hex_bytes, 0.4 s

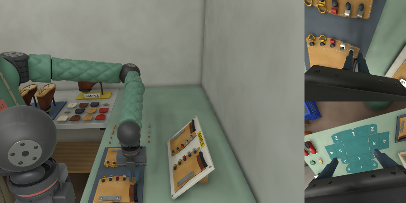R -184 383 271, 0 100 0, 1 0 100, 110. L -103 672 722, 0 100 0, 100 0 0, 16. Base. Camera 707, -2 43 90, 100 4 0

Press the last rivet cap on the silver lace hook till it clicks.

8048007FD8008008000008007FD892800800800DB8800800800
